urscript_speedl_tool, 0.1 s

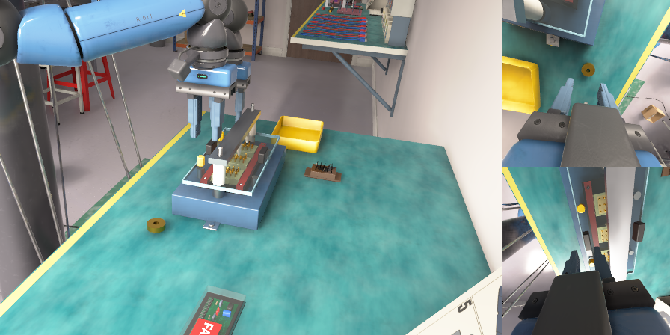R -62 314 750, 1 100 0, 97 -1 -24, 29. L -35 363 971, 0 100 0, -98 0 18, 48. Base. Camera 425, 3 45 89, 100 -6 0

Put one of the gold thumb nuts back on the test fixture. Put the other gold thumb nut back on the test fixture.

speedl(in_tool([-0.206, -0.056, -0.017, 0.00, 0.00, 0.00]), a=5) # right
rq_move(175) # right
speedl(in_tool([0.024, 0.007, 0.011, -0.01, 0.00, -1.74]), a=5) # left
rq_move(125) # left
set_base([0.000, 0.000, 0.00])
